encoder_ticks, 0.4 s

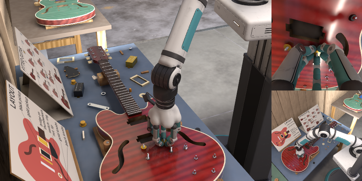R joints -43 62 80 0 38 -108, 506 423 79, 0 0 -100, -88 47 0, 16, tips 0 -15 147, 15 -5 147, 10 13 147, -9 13 147, -15 -5 147. Torso joints 884. Base. Camera 691 1168 802, -11 -82 -56, -99 15 -3
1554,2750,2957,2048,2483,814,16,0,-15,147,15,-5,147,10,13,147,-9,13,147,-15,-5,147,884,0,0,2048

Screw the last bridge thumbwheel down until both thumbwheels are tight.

1554,2750,2958,2048,2477,1342,0,0,-10,143,7,-2,141,5,7,142,-4,5,141,-7,-2,141,884,0,0,2048
